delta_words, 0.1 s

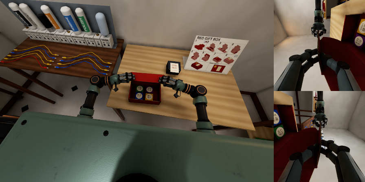R 157 500 340, -93 -1 37, -4 -99 -13, 0, tips 0 -7 145, 12 9 146, -12 5 146. L -27 500 361, 99 0 14, -1 99 13, 0, tips 0 7 145, 12 -9 146, -12 -5 147. Base. Camera 738, 0 89 46, 100 0 0

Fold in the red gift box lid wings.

R down 22 away 7 tipaway 17 tipright 7t500521488i500481491m500489495 L down 23 away 6 tipaway 18 tipleft 3 open 1t500479488i500519492m500514493 B500500500
